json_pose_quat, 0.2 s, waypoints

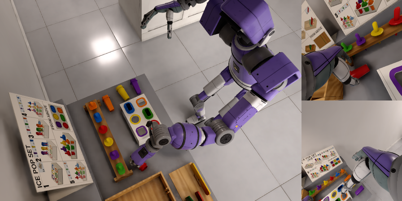R 428 -179 455, 58 45 -68, 63 -78 2, 96, tips 15 -12 123, 21 106 124, 4 106 125, -13 107 122. L 682 180 71, 1 1 -100, -98 -18 -1, 40, tips 15 -9 124, 15 -85 125, 6 -43 74, -10 -40 66. Base. Camera 788 426 1234, -23 -38 -90, -89 45 3
{"right": {"position": [0.428, -0.179, 0.455], "rotation": [0.124, -0.862, -0.310, -0.381], "gripper": 0.096, "thumb": [0.015, -0.012, 0.123], "index": [0.021, 0.106, 0.124], "middle": [0.004, 0.106, 0.125], "ring": [-0.013, 0.107, 0.122]}, "left": {"position": [0.682, 0.180, 0.071], "rotation": [0.007, -0.767, 0.641, 0.002], "gripper": 0.040, "thumb": [0.015, -0.009, 0.124], "index": [0.015, -0.085, 0.125], "middle": [0.006, -0.043, 0.074], "ring": [-0.010, -0.040, 0.066]}, "base": [0.000, 0.000, 0.000]}

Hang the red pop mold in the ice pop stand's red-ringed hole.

{"left": {"position": [0.683, 0.182, 0.067], "rotation": [0.001, -0.775, 0.631, 0.002]}}
